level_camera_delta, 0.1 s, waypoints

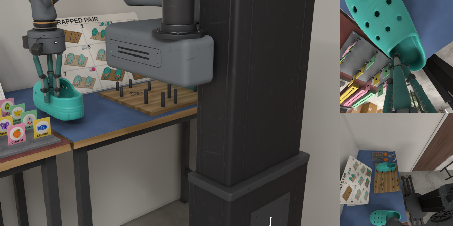R -346 367 1221, 0 100 -1, 76 0 65, 15. Base. Camera 449, 0 32 95, 100 0 0

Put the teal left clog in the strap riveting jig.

R514456510500500501485
